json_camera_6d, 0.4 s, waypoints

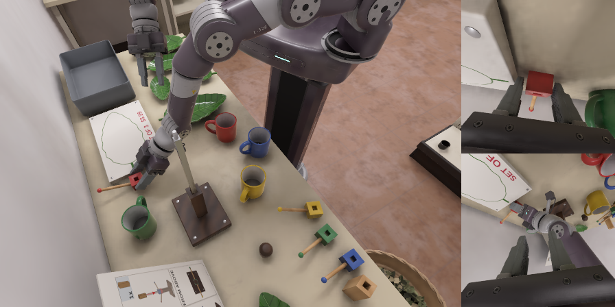R -218 -202 700, 7 98 19, 100 -7 1, 35. L -282 77 765, -61 68 41, 47 72 -51, 47. Base. Camera 694, -2 -56 -82
{"right": {"position": [-0.218, -0.202, 0.700], "rotation": [-0.020, -0.185, 0.983, 0.997, -0.075, 0.007], "gripper": 0.035}, "left": {"position": [-0.282, 0.077, 0.765], "rotation": [0.639, 0.120, 0.760, 0.468, 0.723, -0.508], "gripper": 0.047}, "base": [0.000, 0.000, 0.000]}

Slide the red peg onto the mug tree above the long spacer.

{"right": {"position": [-0.218, -0.202, 0.700], "rotation": [-0.021, -0.185, 0.983, 0.997, -0.075, 0.007], "gripper": 0.035}, "left": {"position": [-0.285, 0.081, 0.768], "rotation": [0.638, 0.122, 0.761, 0.467, 0.724, -0.508], "gripper": 0.047}, "base": [0.000, 0.000, 0.000]}
